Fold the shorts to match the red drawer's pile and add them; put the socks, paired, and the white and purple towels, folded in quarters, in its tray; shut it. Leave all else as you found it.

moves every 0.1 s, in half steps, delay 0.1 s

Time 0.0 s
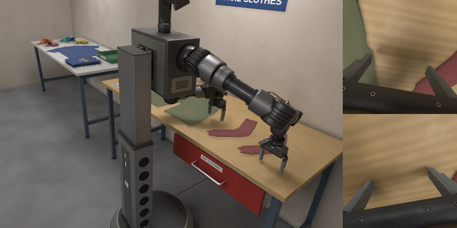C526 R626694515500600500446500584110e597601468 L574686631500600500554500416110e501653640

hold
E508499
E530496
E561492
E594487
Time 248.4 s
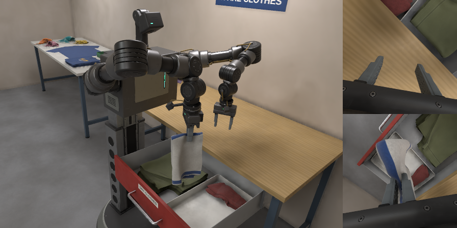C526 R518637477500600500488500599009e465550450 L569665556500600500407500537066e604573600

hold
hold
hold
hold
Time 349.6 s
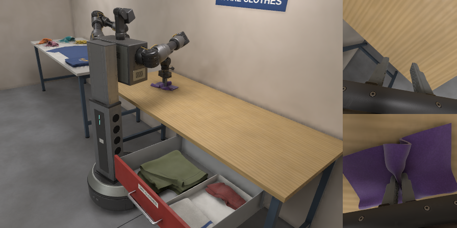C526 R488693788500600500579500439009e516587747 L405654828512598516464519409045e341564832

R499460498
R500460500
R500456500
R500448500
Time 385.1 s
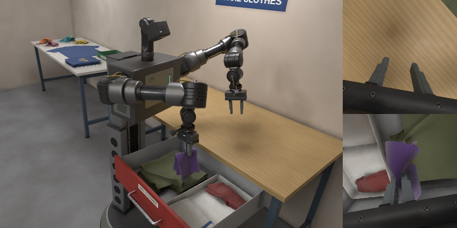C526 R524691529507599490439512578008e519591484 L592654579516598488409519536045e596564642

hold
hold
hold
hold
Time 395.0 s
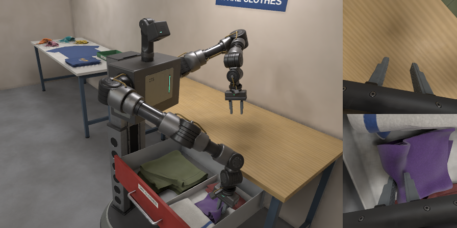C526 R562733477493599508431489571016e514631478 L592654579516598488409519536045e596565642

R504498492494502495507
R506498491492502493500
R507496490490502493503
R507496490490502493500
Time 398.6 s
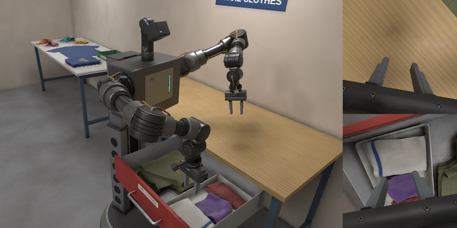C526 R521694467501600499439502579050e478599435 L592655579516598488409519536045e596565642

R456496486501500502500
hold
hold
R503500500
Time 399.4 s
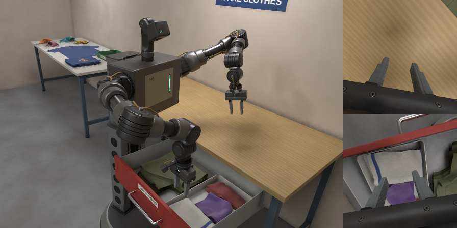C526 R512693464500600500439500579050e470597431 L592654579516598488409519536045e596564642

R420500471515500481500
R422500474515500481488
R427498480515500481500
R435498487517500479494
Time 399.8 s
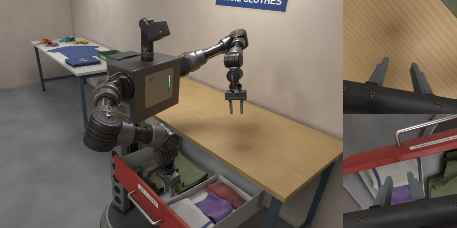C526 R498693459512599509439500579030e442600424 L591654579516598488409519537045e596565642

R441498492515500481500
R445498494515500481493
R453498501515500481500
R460498507517500479496
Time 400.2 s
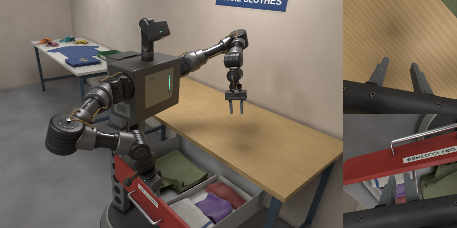C526 R485693457526594520439500579017e413604425 L592654579516598488409519536045e596565642

R467504515519500478500
R470512520520500477497
R473526523519500475500
R471536525519500475500
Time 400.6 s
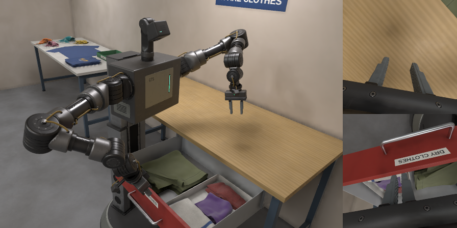C526 R478693460540586532438500579009e394607431 L592654579516598488409519536045e596565642

R474542525519500475500
R477544525519500475491
R480544523519500475500
R484538522517500477500
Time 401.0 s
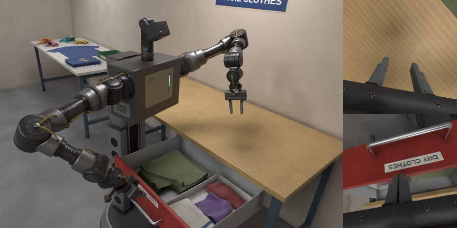C526 R473702465554573543438500579000e386611435 L592654579516598488409519536045e596564642

R490536520512502486500
R493534518505502494500
R500532520
R505530524
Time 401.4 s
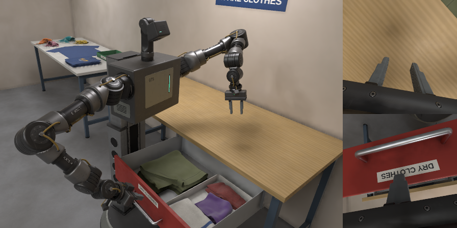C526 R470709469562562548439500579000e388615435 L592654579516598488409519536045e596564642

R514528525e521528494
R517526522e519528495
R511516514
hold
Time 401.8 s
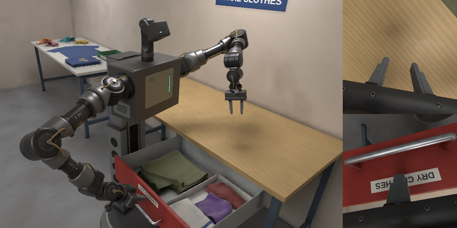C526 R473715474562562548439500579000e392620434 L592654579516598488409519536045e596565642

hold
hold
R506498505
R514500509
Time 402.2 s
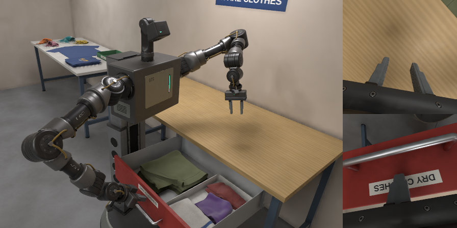C526 R473716475562562548439500579000e393621433 L592654579516598488409519536045e596565642

R518500514
R518500514
R518498514
R522498519
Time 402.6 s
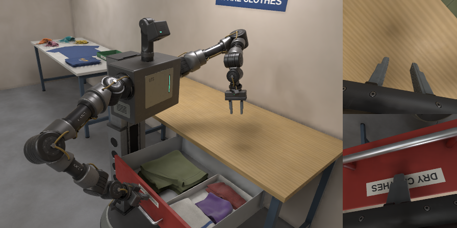C526 R476716477562562548439500579000e395623433 L592654579516598488409519536045e596565642

R525498519
R525498519
R525498519
R526498521
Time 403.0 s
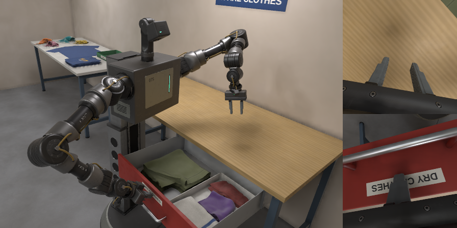C526 R480716480562563548439500579000e398624432 L592654579516598488409519536045e596565642

R526498521
R527498522
R532498526
R536498528
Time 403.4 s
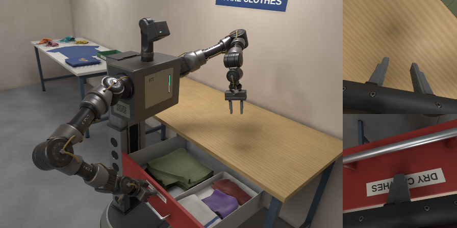C526 R485716484562562548439500579000e402627431 L591654579516598488409519536045e596565642

R539498531e541518491
R541498531e544518492
R544498534
R548498536
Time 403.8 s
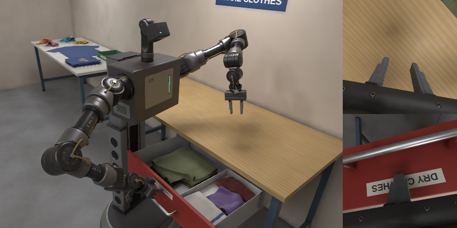C526 R493716491562563548439500579000e411632430 L591654579516598488409519536045e595565642

R549498538
R552498538
R554498542
R556498543
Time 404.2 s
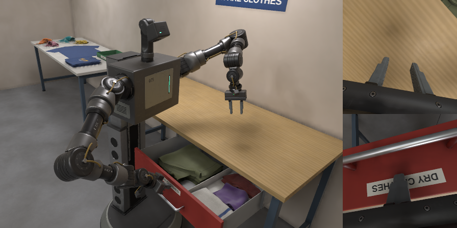C526 R503716498562563548439500579000e422637430 L591654579516598488409519536045e595565642

R556498543
R557498545e567522509
R557498545
R560498545
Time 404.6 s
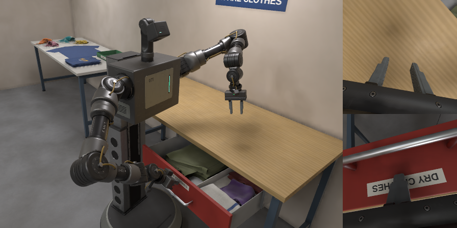C526 R512716506562563548439500579000e431641431 L591654579516598488409519536045e595565642

R560498545
R558498544
R556498543
R554496542e566514520
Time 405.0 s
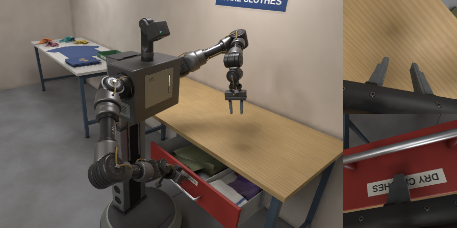C526 R524716514562562548439500579000e444646434 L591654579516598488409519536045e596565642

R554496542
R554496542
R552498538
R549498535
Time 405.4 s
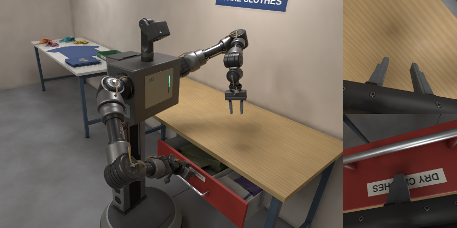C526 R534716522562563548439500579000e457649439 L592654579516598488409519536045e596565642

R545498533
R541498531
R540498530e544502522
R535498526
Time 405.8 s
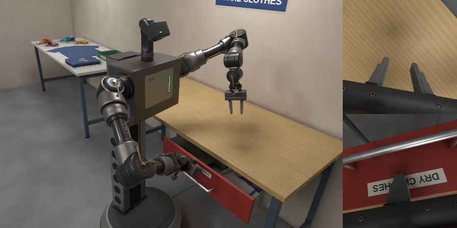C526 R542716529562562548439500579000e466652444 L592654579516598488409519536045e596565642

R533498523
R531498521
R527498519
R526498518
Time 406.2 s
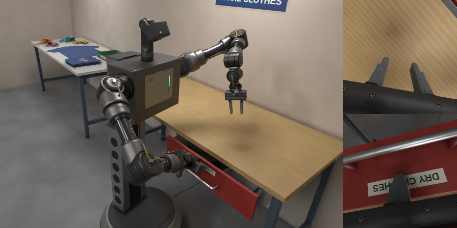C526 R548716533562562548439500579000e473652447 L592654579516598488409519536045e596565642

R525498516
R525498516
R522498516
R521498514
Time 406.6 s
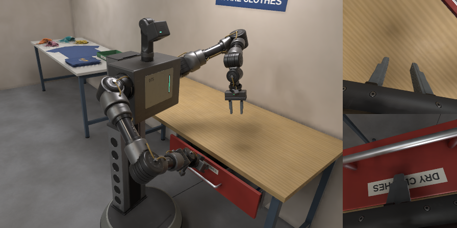C526 R552716537562562548439500579000e478653451 L592654579516598488409519536045e596565642

hold
hold
hold
hold
R509500506
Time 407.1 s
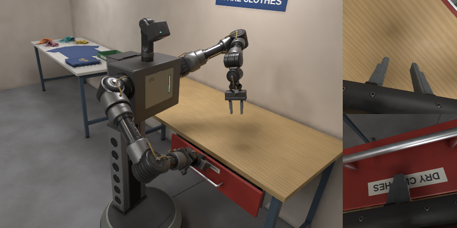C526 R554716538562562548439500579000e479653452 L592654579516598488409519536045e596565642

R514500509
R518500514500500500500
R517500512e518496511
R516500511
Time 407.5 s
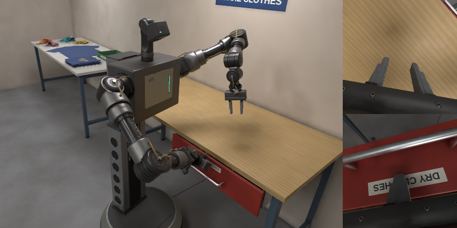C526 R556716540562562548439500579000e481653454 L591654579516598488409519536045e596565642

R514500509
R512500509
R510500507
R512500509
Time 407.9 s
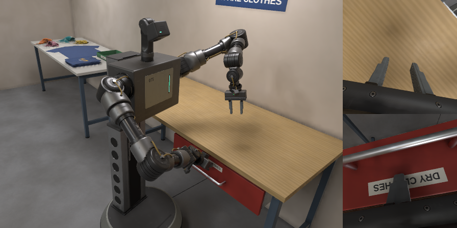C526 R558716541562562548439500579000e483653455 L591654579516598488409519536045e596565642

R514500509
R516500511
R517500512
R518500514
hold
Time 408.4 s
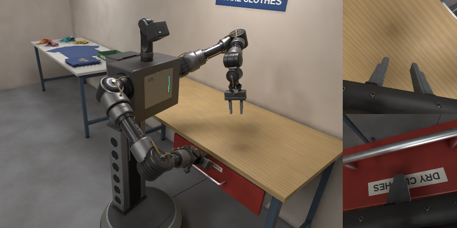C526 R558716541561563548439500579000e484653456 L591654578516598488409520537045e596565642

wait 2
R505496504502500499510
R491494492502500499511
R475488481
R461486469500500500517e469486466
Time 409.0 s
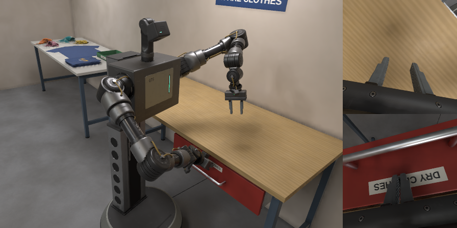C526 R558715541561563548438500579011e483653455 L592654579516598488409519536045e595565642

R455482461497500502500e474474462
R453480458493500508519e478464461 L498498497
R453476458493500510500e480456460
R453470455491500512518e481448459
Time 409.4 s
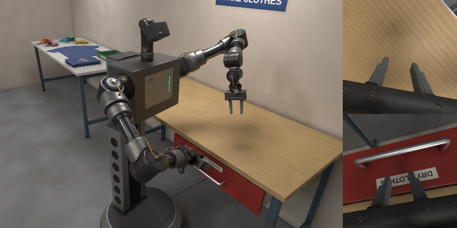C526 R549712533560565547439500579042e477648447 L591654579516598488409519536045e595565642

R451466452491500512500e483442461
R450462450491500512519e482438463
R450462450491500512500e483434465
R452462454491500512509
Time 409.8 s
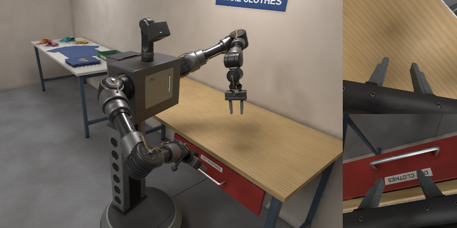C526 R539705524555572542439500579074e473637439 L592654579516598488409519536045e595565642

R454462457490500510500 L501500502
R457460457488500507507
R458462459488500507500
R459460459489500506507
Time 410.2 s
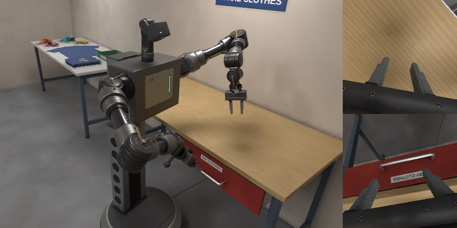C526 R529697515550578537439502579090e469624433 L592654579516598488409519536045e595565642

R459460459489500506500
R460460460488500507506
R461458462488500507500e487426490
R463460465489500506507e487428492
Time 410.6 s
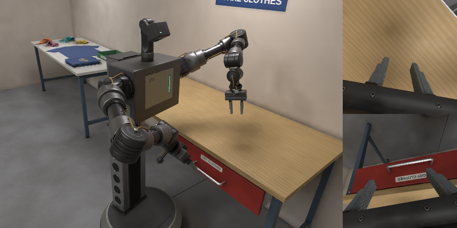C526 R520689506547583530439506579103e464612429 L592654579516598488409519536045e595565642

R475470474492500503500e489450496
R483486485495500504500e494472499 Le498502501
R493486490497500502500e500478500
R494490492497500502500
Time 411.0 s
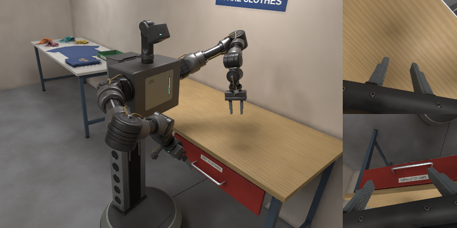C526 R514682501545586525439509579110e461599428 L592654579516598488409519536045e595564642

R491494492497500502500
R492488499498498501500e504472502
R491494517501494502500e536424521
R491494512500496503500e561370547
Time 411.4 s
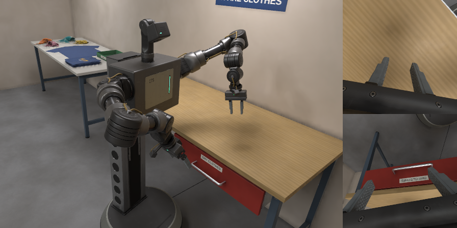C526 R513680500543587525438509578110e464592430 L592654579516598488409519536045e596564641

R495490481496502501500e554352562
R499486473494506499500e527396545
R499494483e508462517
R496502495
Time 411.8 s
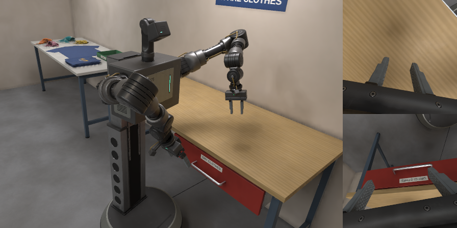C526 R512678498543587522439511578110e471572438 L592654579516598488409519536045e595564642

hold
L500502500
hold
R501498504
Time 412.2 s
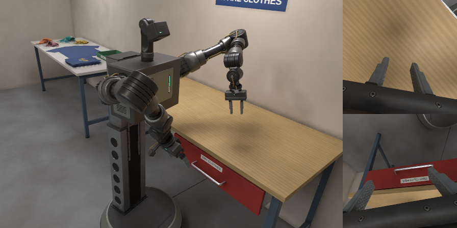C526 R512679497543587522439510579110e472571438 L592654578516598488409519537045e595565642

hold
hold
hold
hold
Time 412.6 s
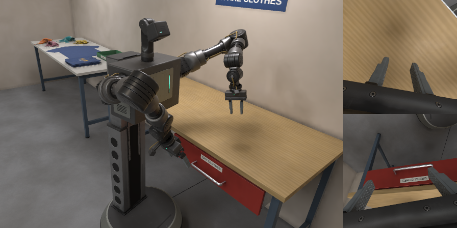C526 R512678498543587522439510579110e472571439 L592654579516598488409519536045e595565642

hold
hold
hold
hold
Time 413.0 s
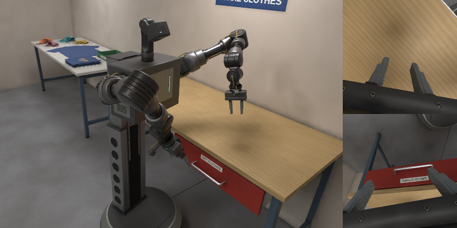C526 R512678498543587522439510579110e472571439 L592654579516598488409519536045e595565642

hold
hold
hold
hold
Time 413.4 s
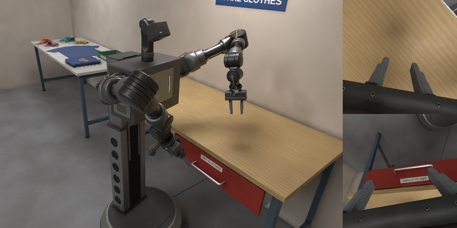C526 R512678498543587522439510579110e472571439 L592654579516598488409519536045e595565642

done
